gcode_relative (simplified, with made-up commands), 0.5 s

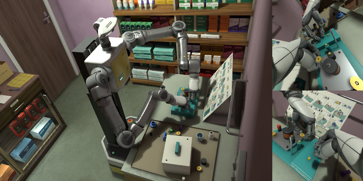R 543 -35 63, 3 30 -95, 97 24 11, 6, tips 17 39 135, 26 61 136, 7 62 136, -11 43 71. L 578 75 50, -1 0 -100, -19 98 1, 22, tips 16 -34 134, 26 -73 135, 7 -70 135, -11 -43 69. Base. Camera 832 -1060 1168, -39 65 -65, 91 37 -18

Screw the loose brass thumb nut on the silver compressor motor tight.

T1 G91 G1 X0.2 Y0.3 Z-0.1 A0.0 B0.0 C0.0 S21.6
T1 M100 (middle) 0.9 -1.3 -0.6
T2 G91 G1 X0.4 Y0.6 Z0.1 A0.0 B-0.2 C-14.8 S15.7
T2 M100 (thumb) 0.0 -3.0 -0.9
T2 M100 (index) -0.8 1.5 0.0
T2 M100 (middle) 0.0 -0.1 -0.6
T2 M100 (ring) 0.0 0.0 -3.2
